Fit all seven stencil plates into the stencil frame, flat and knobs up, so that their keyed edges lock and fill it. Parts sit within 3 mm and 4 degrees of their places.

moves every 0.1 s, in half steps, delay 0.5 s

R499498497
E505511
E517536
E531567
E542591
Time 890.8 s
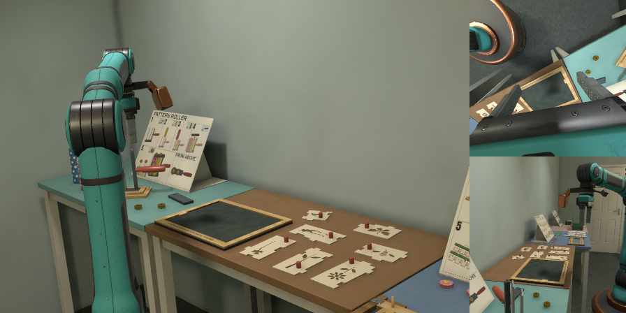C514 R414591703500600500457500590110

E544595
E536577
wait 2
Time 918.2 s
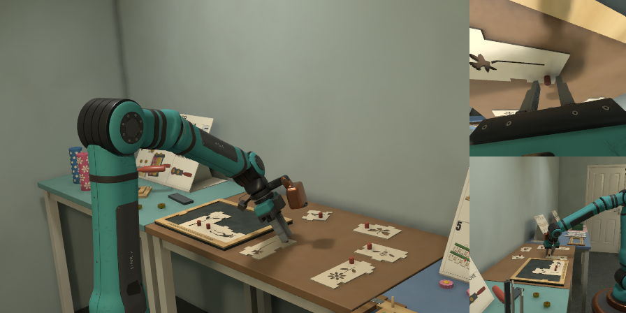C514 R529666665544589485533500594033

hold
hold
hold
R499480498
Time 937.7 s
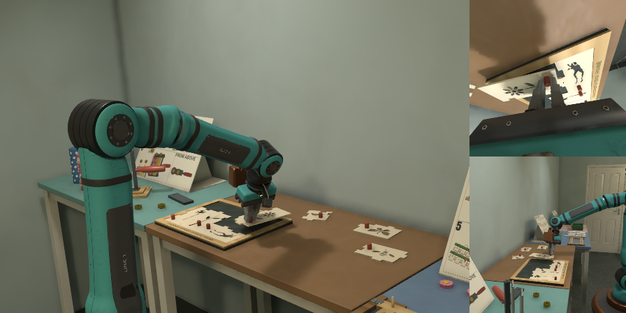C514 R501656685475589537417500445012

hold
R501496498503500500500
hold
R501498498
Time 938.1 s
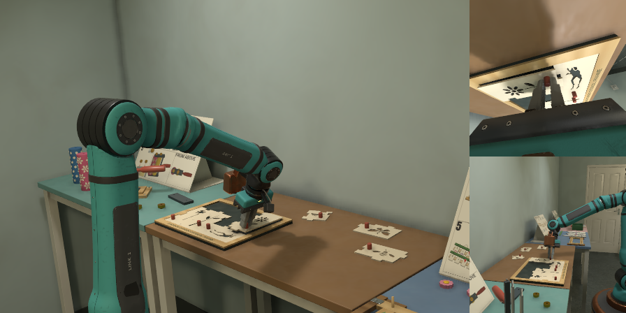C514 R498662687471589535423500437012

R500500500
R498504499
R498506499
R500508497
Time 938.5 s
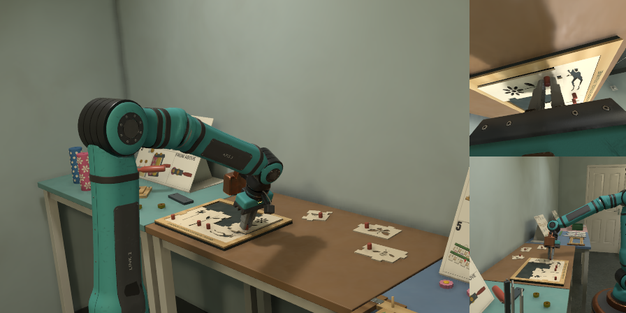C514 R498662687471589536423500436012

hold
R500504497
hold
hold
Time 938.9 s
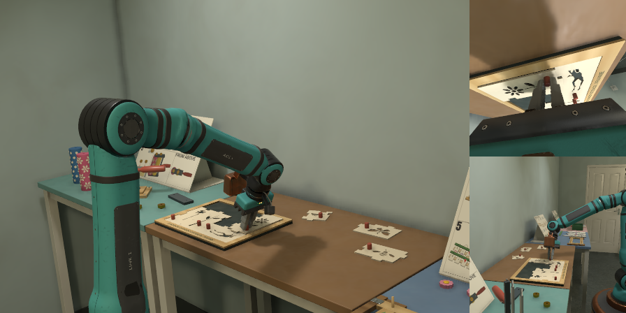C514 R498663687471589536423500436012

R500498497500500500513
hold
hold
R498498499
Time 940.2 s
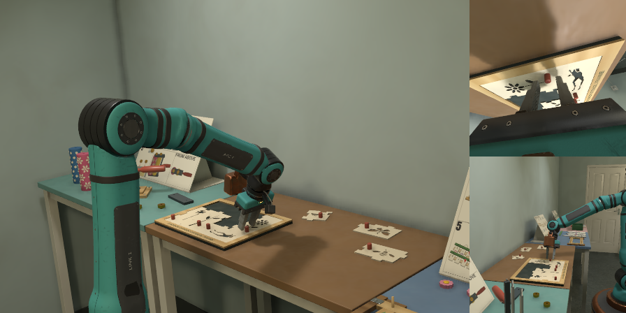C514 R500660687472589537421501438033

R599498442501546498500
R599498441501546498500
R599498442501546498500
R597498442500548498500
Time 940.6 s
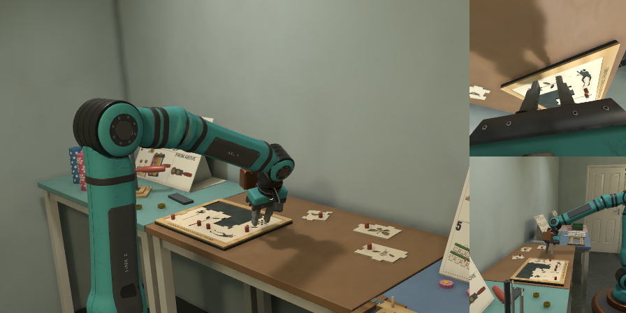C514 R514656679480588543409500458033

R598498442500548498500
R598498442500548498500
R599500441500546498500
R600500440500546498500
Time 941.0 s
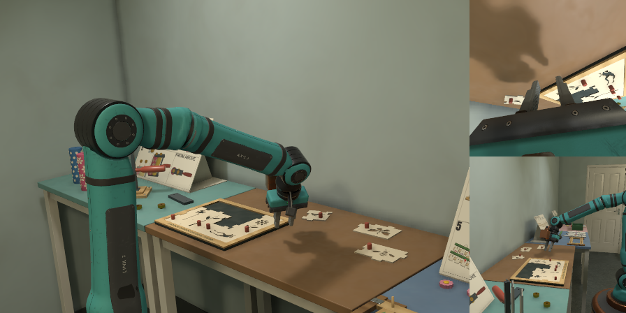C514 R531656669492588547401500483033

R600498441502546498500
R598498442502548498500
R597498441501548498500
R592498443499544498500
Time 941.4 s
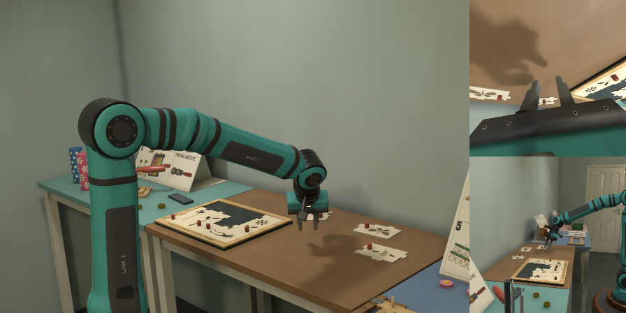C514 R548656660506588548401500511033

R583498450499540498500
R569500459499532498500
R548502471499524498500
R531502482499514498500
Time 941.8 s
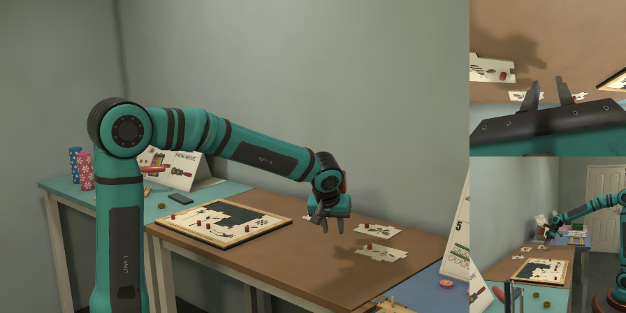C514 R565656650518587545407500538033

hold
hold
R499498498
hold
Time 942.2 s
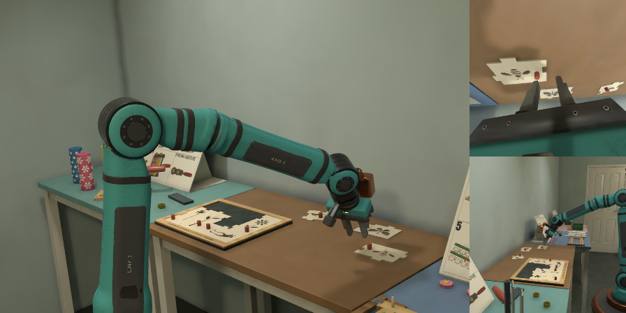C514 R578657642528587540418500557033

hold
hold
hold
R498498501
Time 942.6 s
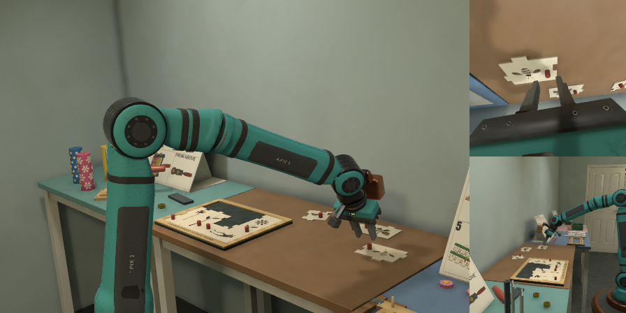C514 R581657640530587538421501561033

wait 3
R502510506503502500500
R507524512
R511536517
R512538519
R509532515
R507522509
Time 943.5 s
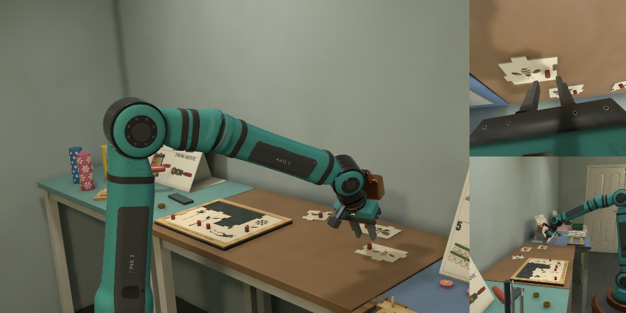C514 R581657640530587538421501561033

R504510505
hold
R498500501
R498498501500500500468
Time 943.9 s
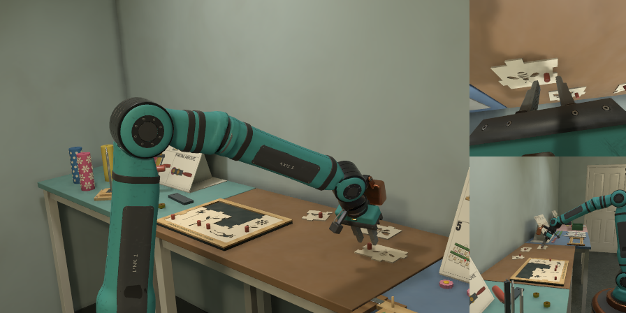C514 R583663643530587539421500561033

hold
hold
R499498498
hold
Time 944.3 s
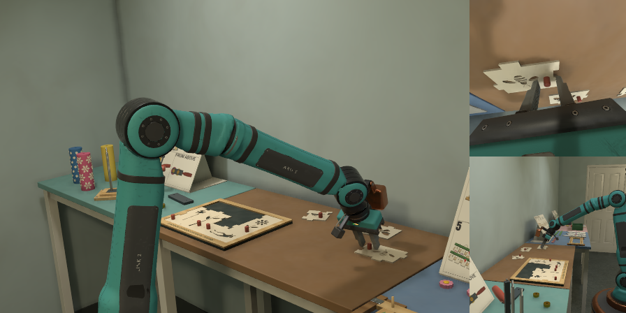C514 R584666644530587539421500561033

hold
R496480501
R491462507
R471446525
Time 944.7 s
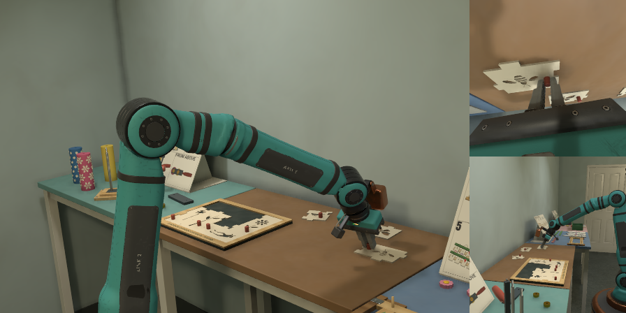C514 R584666644530587539421500561012

R450442547
R426452571
R410466586500502500500
R400482596
R397492599
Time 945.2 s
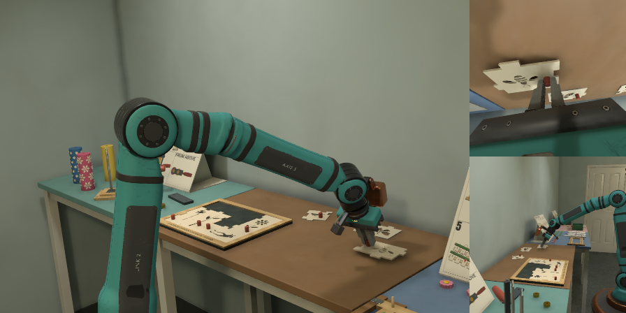C514 R583661646530587539421500562012

R398496599502502499500
R397496598
R397496598501502502500
R396498597501502502500
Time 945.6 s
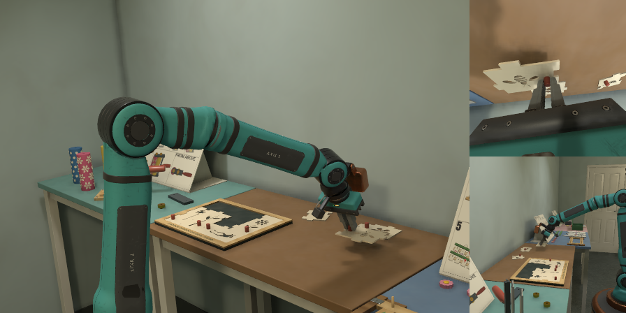C514 R569655659531587538422500562012

R396498598
R397498598
R396496600501502502500
R397496599
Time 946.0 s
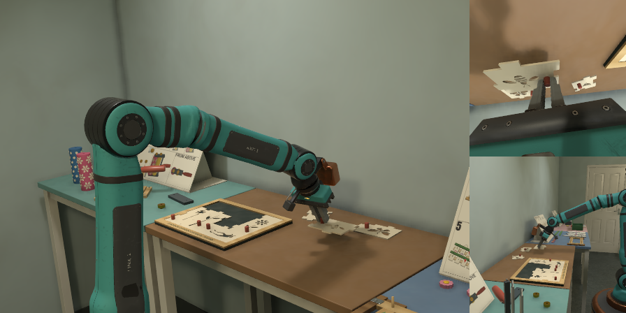C514 R552655676532587538423501563012

R398496599
R397498598502502499500
R397498598
R396498597
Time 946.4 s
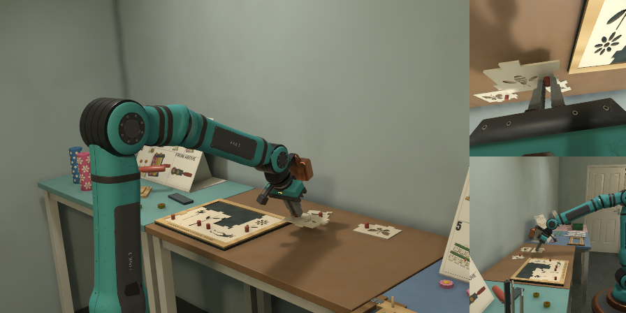C514 R534655693532587537423500564012

R397496598501502502500
R400500595
R409512587
R423522573
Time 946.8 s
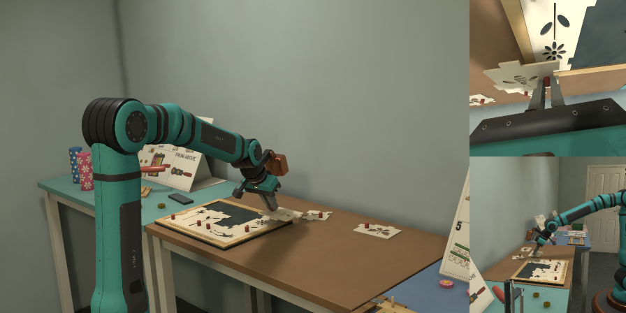C514 R517655710533587537424501565012

R447532549
R470532527
R488522508
hold
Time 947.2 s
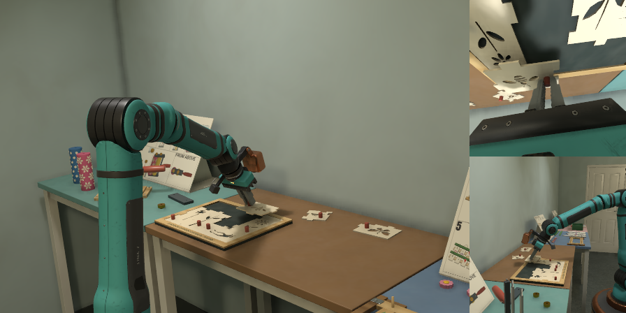C514 R500655727533587537425500566012

R499500499500502500500
hold
hold
hold
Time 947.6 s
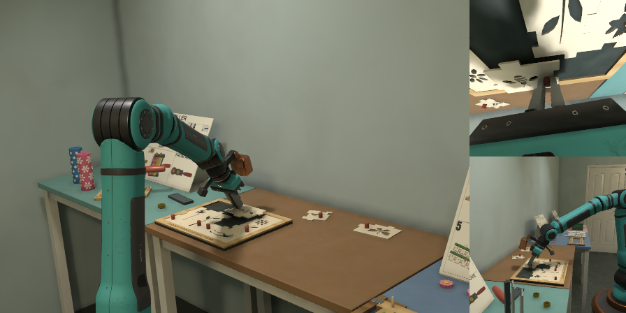C514 R493661734533587537425500566012

hold
hold
R499496496
hold
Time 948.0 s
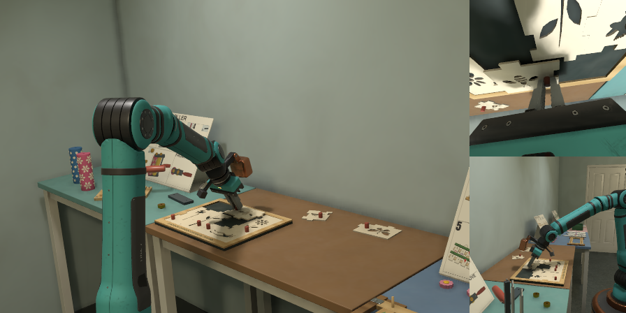C514 R493662734533587537426500567012

R500496494
hold
R500496497
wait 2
R499498499
R499500499
R500504497
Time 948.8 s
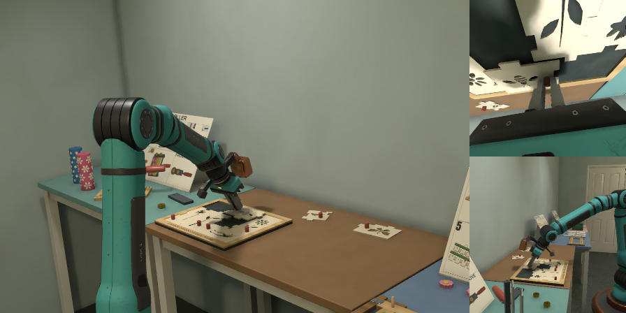C514 R493662733533587537426500567012

R500506497
R500506497
R499504499
R499502499
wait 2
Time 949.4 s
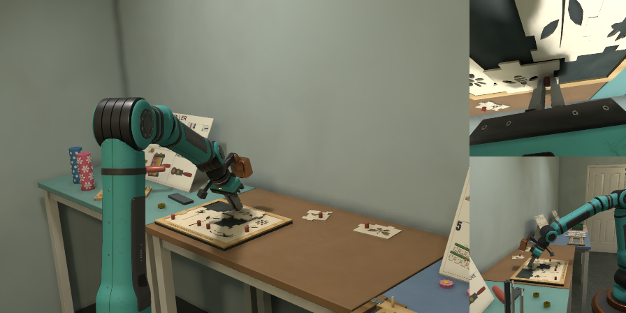C514 R493662733533587537426500567012

hold
R500496497500500500512
hold
hold
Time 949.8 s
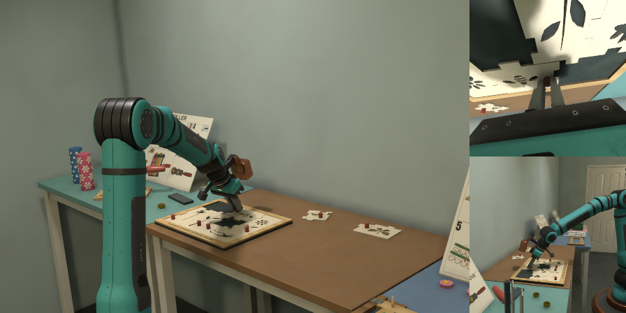C514 R493664733533587537426500567012

hold
R499496499500500500508
R500482497
R506468495500502500500
R531458483501512499500
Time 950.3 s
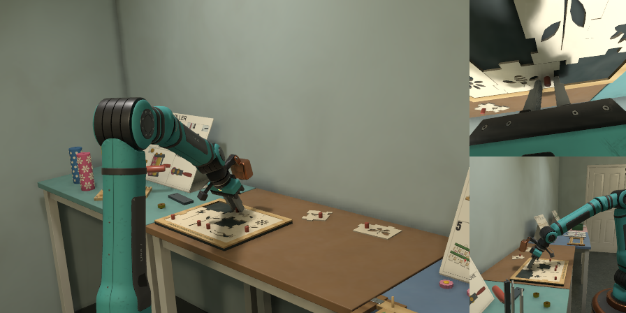C514 R493663733533587537426500567024

R560460468501524499500
R588470454501534499500
R604482446500542500500
R611492441500546500500
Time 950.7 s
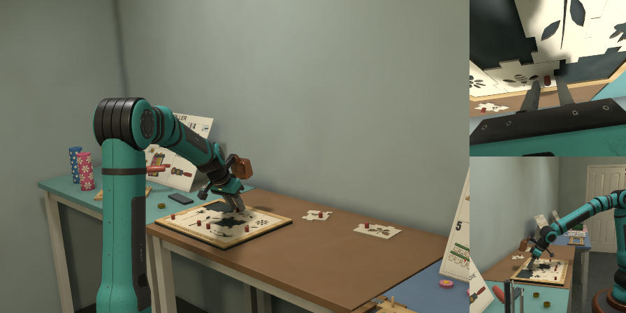C514 R493662733533587536426500567032

R614498439498546499500
R615498438499546497500
R614496439499546497500
R614496438501548498500
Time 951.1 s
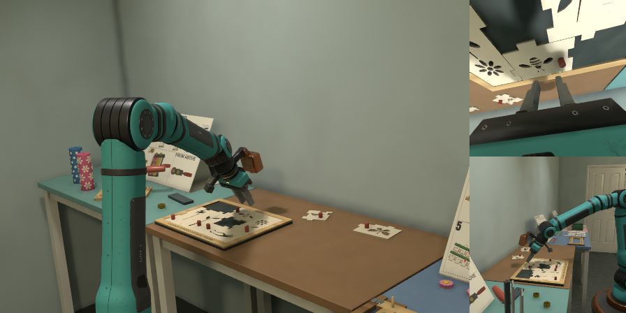C514 R506656727539587531438499579032

R612498439499548497500
R614498437499548497500
R613496438499546498500
R611498437498546498500
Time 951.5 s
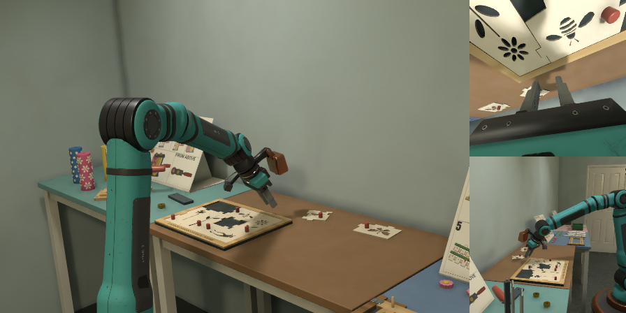C514 R525656717546587519461500592032

R612498439500546498500
R611498437500548498500
R613496438500548498500
R611498438498546498500
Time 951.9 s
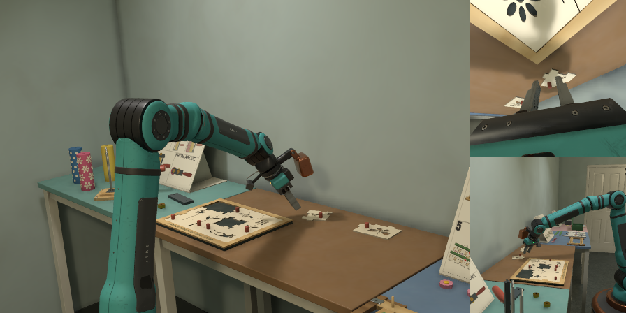C514 R545656707549587506488500599032

R608498440498546498500
R598498444498542499500
R584498452499536498500
R561500464499526498500
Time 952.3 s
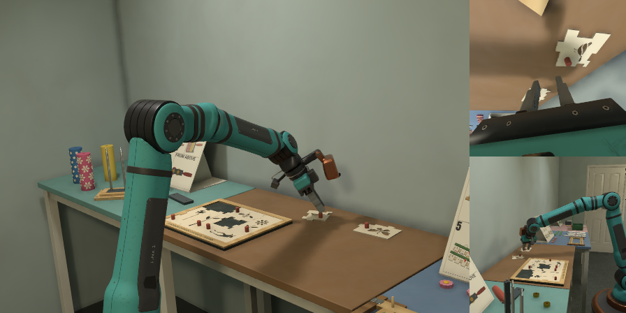C514 R566656696549587491519499598032

R543502475500518500500
R524502484
hold
R501498497499502498500
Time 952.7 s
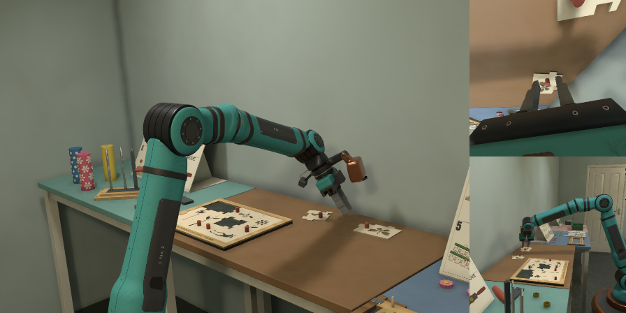C514 R581656688546586480540500592032

R499496498
hold
hold
R506512494
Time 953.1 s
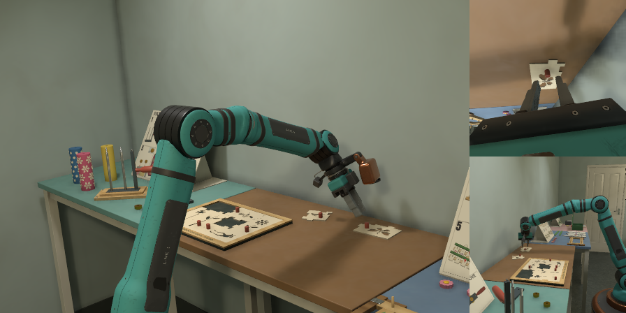C514 R587657684544587476547500588032

R511526492501500502500
R518538488
R517538486
R516530487
R510520490
